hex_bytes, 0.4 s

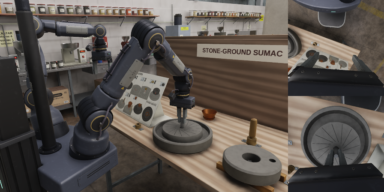R 167 416 942, 0 100 0, -80 0 60, 15. L -239 209 1168, 0 100 0, -80 0 60, 110. Base. Camera 521, -1 29 96, 100 4 0

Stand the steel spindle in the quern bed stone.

7FC8028EE800800800FFF800800800800800800000800800800
